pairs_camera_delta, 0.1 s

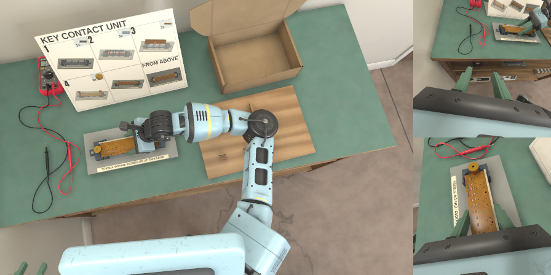R -271 24 1037, -65 30 70, -21 -95 22, 53. L -484 365 826, 2 -59 81, 100 4 1, 45. Base. Camera 1049, 1 -24 -97

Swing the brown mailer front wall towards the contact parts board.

R: position x=+2 y=+0 z=-3 rotation rx=+0.1 ry=-0.7 rz=+0.2 grip=-10 | L: position x=+1 y=+1 z=-1 rotation rx=+0.1 ry=+0.0 rz=+0.0 | base forward=+0 left=+0 turn_left=+0.0
